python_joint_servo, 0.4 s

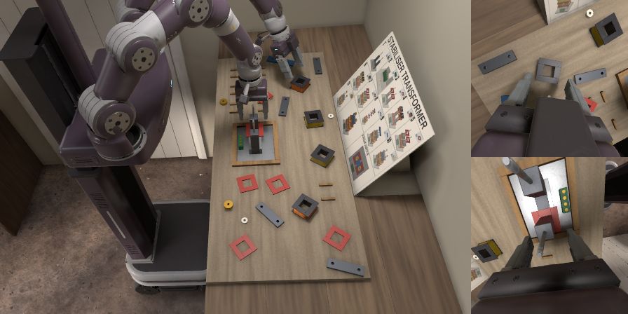R joints -39 42 19 91 -8 30 -42, 394 57 94, 1 -8 -100, -100 4 -2, 68. L joints 20 36 44 69 54 27 -104, 542 279 87, 35 -26 -90, -58 -82 1, 68. Torso joints 817. Base. Camera 428 -837 1007, -8 62 -78, 100 1 -9
right.servo_j([-0.672, 0.739, 0.340, 1.582, -0.139, 0.518, -0.740])
right.gripper.move(0.068)
left.servo_j([0.350, 0.632, 0.762, 1.199, 0.950, 0.464, -1.808])
left.gripper.move(0.068)
torso.move(0.817)
base.move(0.000, 0.000, 0.000)

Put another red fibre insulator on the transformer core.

right.servo_j([-0.584, 0.561, 0.349, 1.723, -0.109, 0.539, -0.578])
left.servo_j([0.350, 0.631, 0.762, 1.200, 0.950, 0.463, -1.807])
